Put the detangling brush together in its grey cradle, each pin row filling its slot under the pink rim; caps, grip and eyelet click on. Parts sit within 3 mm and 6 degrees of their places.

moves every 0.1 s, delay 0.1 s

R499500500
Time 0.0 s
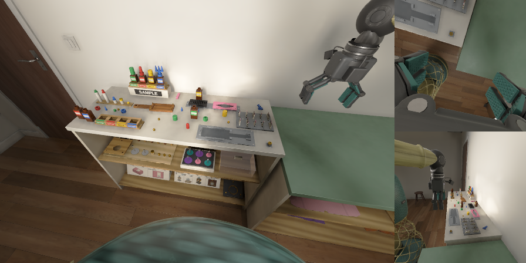C545 R601576353500600499599500484112e662515250 E510545

B501500505
B502500518
B503500535
R498500502 B505500550
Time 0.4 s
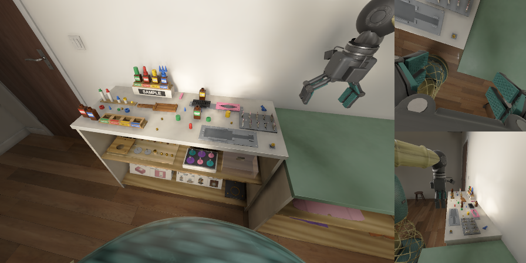C545 R601576353500600500599500484112e663515248 E510545

R497500502 B506500560
B507500565
B507500564
R499499500 B506500559
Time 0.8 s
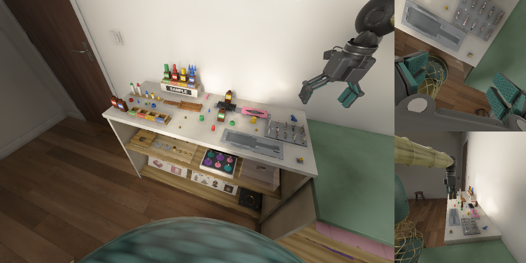C545 R601576353500600499599500484112e663515245 E510545

B505500548
B503500532
R501499498 B501500514
R502499497
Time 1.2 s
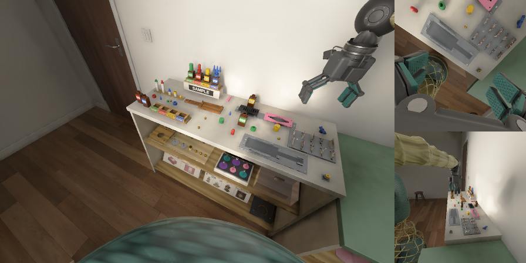C545 R601576353500600499599499484112e662514249 E510545

hold
hold
hold
hold
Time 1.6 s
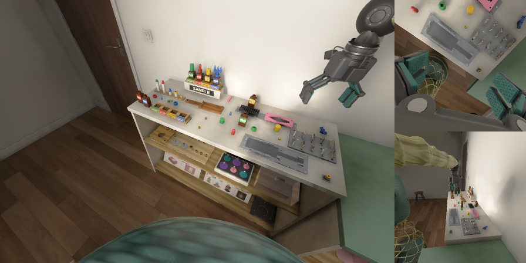C545 R601576353500600499599500484112e662515250 E510545

hold
R496501504500499500500
R491504509500498500500
R483508517500497500500
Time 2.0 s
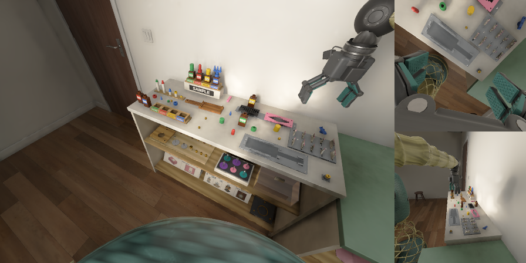C545 R600577354500600499599500485112e662515251 E510545

R477511524500495500496
R471513531500492500500e481491539
R467516536500489500494e478493544
R465518538501488500500e476495546
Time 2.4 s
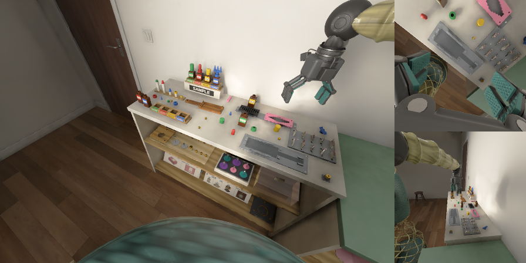C545 R590582366500600499600500494106e656510263 E510545

R465518537501487500497e475499545
R465518537501486500500e475502545
R465519537501485500497e474505545
R466520537501485500500e474507543
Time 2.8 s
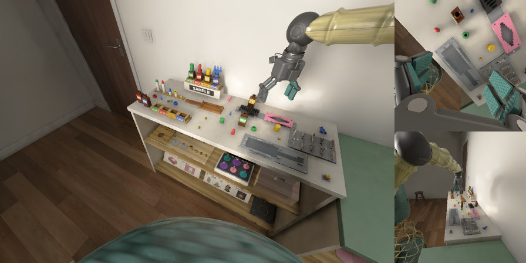C545 R574590382500600498599500515101e644509284 E510545

R466521537501484500500e473510542
R467521537501483500497e472512541
R466521537501483500495e472514539
R466522536501483501500e471516538
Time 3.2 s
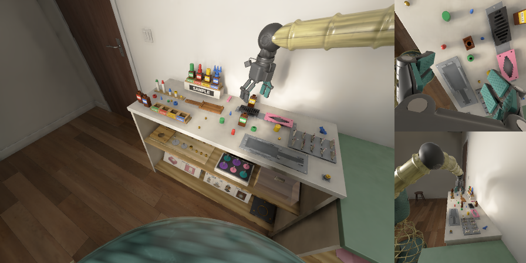C545 R560599398501600498592500539095e632513303 E510545

R467522536501483501500e471518536
R467523536501484500500e470520536
R467523536502484500500e468521535
R467524536502483500500e467523533
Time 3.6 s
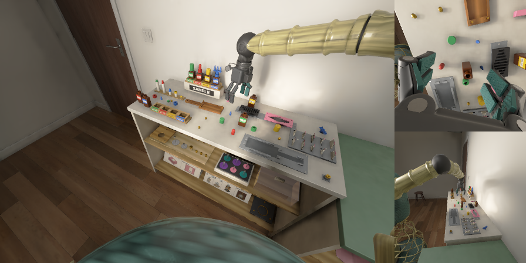C545 R545610414500600499580501560095e618521320 E510545

R468524535501484500497e466525531
R468524535501485500500e464526530
R468525536501486500500e462527529
R468526536501487500500e461529527
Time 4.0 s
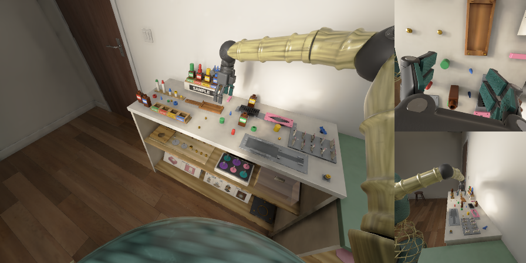C545 R531620429500600499563501578092e602532334 E510545

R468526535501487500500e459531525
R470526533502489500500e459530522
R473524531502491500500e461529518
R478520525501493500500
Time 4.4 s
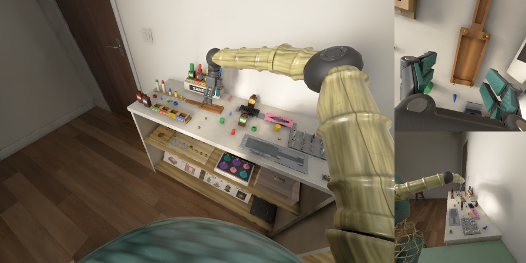C545 R517632444500600499548501588092e584546345 E510545

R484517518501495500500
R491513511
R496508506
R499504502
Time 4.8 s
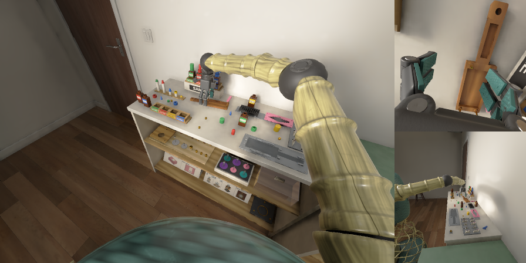C545 R511639450500600499543501590092e572555350 E510545

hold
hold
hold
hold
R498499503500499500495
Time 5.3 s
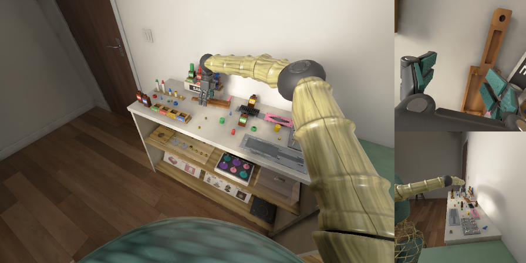C545 R511640451500600500543500590092e571555350 E510545

R496497508500498500469
R493494515500497500500
R490492521501495499461
R488492526501494499500
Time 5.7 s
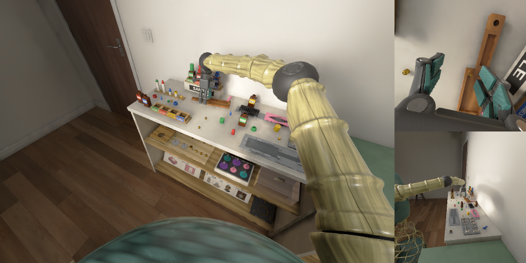C545 R509639455500600499540501591060e566558351 E510545

R487493528500493500500
R489496525501494500500
R491500519501496499500
R495503511
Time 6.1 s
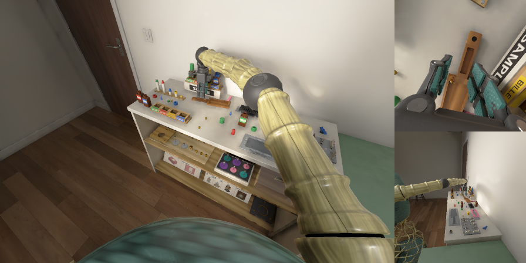C545 R505636466500600500532501595042e546567353 E510545

R496505504
R500503502
hold
R498500500
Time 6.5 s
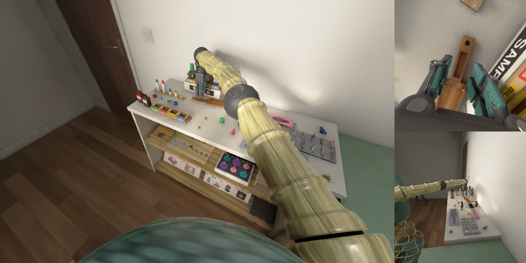C545 R503637469500600500530500595042e532575352 E510545

hold
hold
R503504500
R503508500
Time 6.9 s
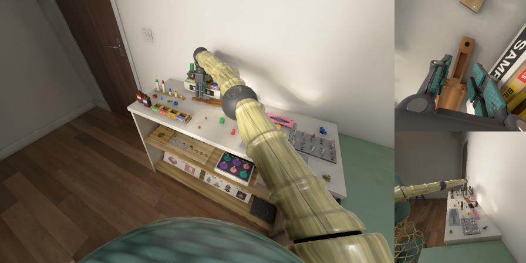C545 R503638469501600500530500595042e532575352 E510545

R502514500
R501517500500500501500
R500516500
R500512500
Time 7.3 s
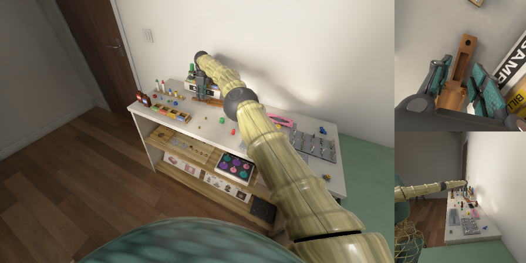C545 R504643469500600500530500595042e534578352 E510545

R500508500
R500505500
hold
hold
